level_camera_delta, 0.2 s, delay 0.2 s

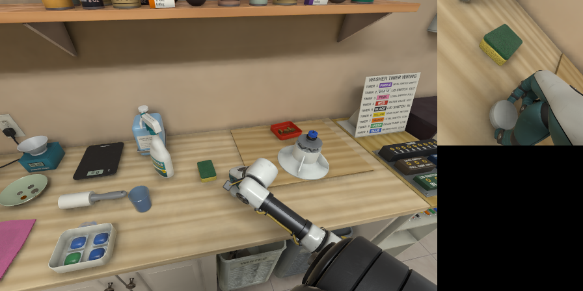R 69 622 473, 0 100 1, -42 -1 91, 28, tips 15 14 124, 15 71 126, 6 44 67, -10 40 59, -21 40 54. Base. Head -35 40. Camera 1537, 0 65 76, 100 0 0

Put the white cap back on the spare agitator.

R514449512500510500486t501506500i501494499m500501497r499503497l500501498 B500500500
